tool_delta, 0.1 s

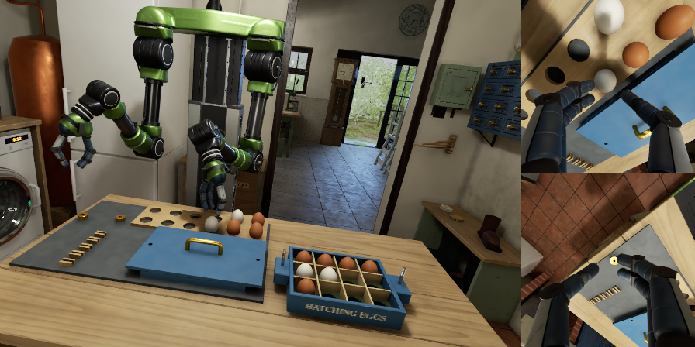R -555 321 868, -9 99 -11, 64 14 76, 25, tips 0 -22 145, 12 20 146, -12 20 146. L -102 405 821, 4 100 -6, 63 -7 -77, 37, tips 0 28 145, 12 -27 147, -12 -26 147. Base. Camera 501, 4 32 95, 99 -12 0

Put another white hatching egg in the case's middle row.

R500500500500500500501t500500500i500500500m500500500 L500499521500500500504t500502500i500498500m500498500 B500500500
